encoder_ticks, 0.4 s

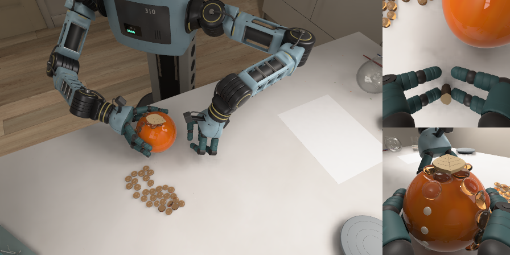R joints 48 10 -52 87 -85 50 -139, 463 182 51, -4 97 -25, 100 5 0, 112, tips 19 -67 130, 19 68 130, -19 66 130, -19 -67 130. L joints 51 85 -46 116 -79 72 -117, 451 297 19, 25 -38 -89, -83 -56 0, 11, tips 18 13 110, 19 -14 109, -19 -15 110, -19 14 109. Torso joints 470. Camera 911 440 719, -59 -20 -79, -32 95 0
2595,2158,1452,3036,1079,2621,464,112,19,-67,130,19,68,130,-19,66,130,-19,-67,130,2630,3011,1525,3373,1150,2868,720,11,18,13,110,19,-14,109,-19,-15,110,-19,14,109,470

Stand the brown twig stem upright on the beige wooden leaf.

2594,2158,1452,3035,1078,2621,463,104,19,-64,131,19,63,132,-19,58,133,-19,-55,134,2630,3010,1525,3373,1150,2868,720,0,18,6,110,19,-6,109,-19,-14,109,-19,15,109,470
